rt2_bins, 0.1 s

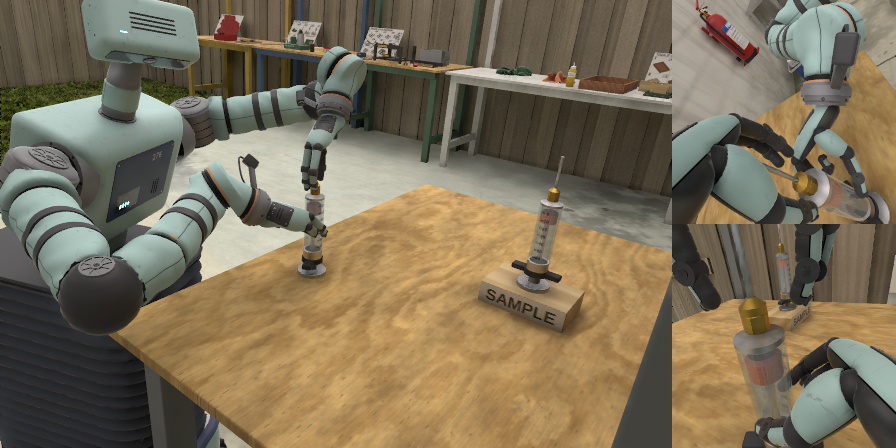R 509 -3 90, 20 76 -62, 97 -26 0, 20, tips 12 17 104, 12 62 105, 6 38 52. L 512 0 188, 0 0 -100, -3 100 0, 44, tips 13 -11 105, 20 -68 106, 5 -68 106. Base. Camera 769 -837 480, -23 89 -39, 96 27 5

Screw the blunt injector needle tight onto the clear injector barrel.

0 128 128 128 128 128 128 188 128 128 128 128 129 128 128 128 128 128 127 139 130 127 140 66 128 128 128 128 128 128 128 128 128 128 128 128
